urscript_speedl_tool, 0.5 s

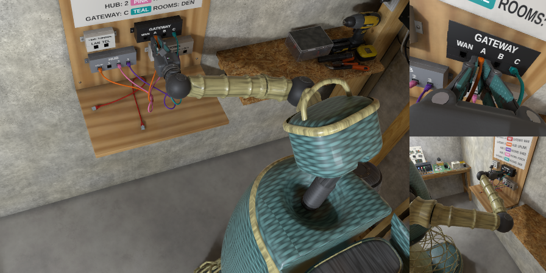R -38 1134 1166, -37 10 92, 93 -1 37, 12. Base. Camera 2260, 10 82 56, 99 -12 0

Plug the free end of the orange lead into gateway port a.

speedl(in_tool([0.000, -0.001, -0.001, 0.00, 0.00, 0.00]), a=5)
rq_move(203)
set_base([0.000, 0.000, 0.000])
